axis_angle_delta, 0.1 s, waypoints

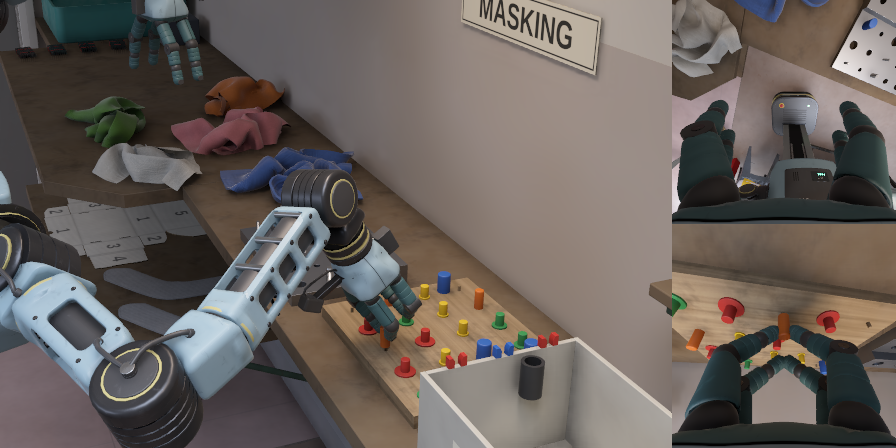R 442 -477 59, 49 -9 -87, 17 98 0, 5, tips 19 -10 129, 19 11 130, -19 5 128, -19 -5 127. L 486 103 271, 0 0 -100, 0 -100 0, 112, tips 19 66 131, 19 -66 131, -19 -66 131, -19 66 131. Base. Camera -342 -1242 667, 61 68 -40, 75 -67 0

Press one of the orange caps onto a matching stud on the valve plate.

right position: 1.6 2.7 2.4; rotation: -0.11 -0.39 0.92 0.5; gripper: 0.0; thumb: 0.0 2.1 -1.1; index: 0.0 -3.2 -2.1; middle: 0.0 -2.5 -1.7; ring: 0.0 2.5 -1.7
left position: 0.0 0.1 0.0; rotation: -0.76 -0.65 -0.01 0.1
base: 0.0 0.0 0.0
